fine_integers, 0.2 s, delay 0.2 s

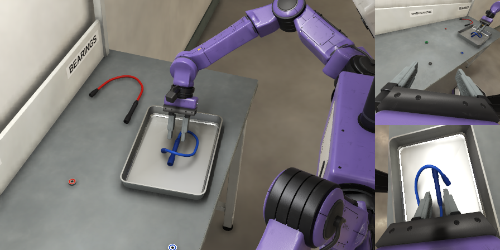R 535 -206 900, -3 50 -87, 100 6 0, 30. L 356 499 1067, 63 -57 -53, -69 -72 -4, 94. Base. Camera 228 862 1985, 18 -71 -68, -96 -27 2
53524,-20559,90003,-18664,-19809,-4962,3028,35564,49850,106670,22998,-9540,13030,9400,0,0,0

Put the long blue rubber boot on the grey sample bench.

53525,-19590,87274,-18677,-19817,-5011,3028,35542,49818,106696,22995,-9546,13034,9400,2,0,-3
